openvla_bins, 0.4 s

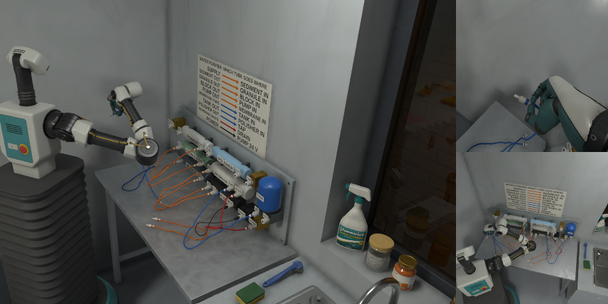R -551 -188 2016, -21 76 62, -65 -58 49, 0, tips 18 36 106, 19 52 108, 7 45 63, -10 43 56, -22 42 51. Base. Camera 1970, 5 -90 -44

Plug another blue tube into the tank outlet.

125 58 111 123 104 212 0 128 128 128 128 128 128 128 128 128 128 128 128 128 128 128 128 128 128
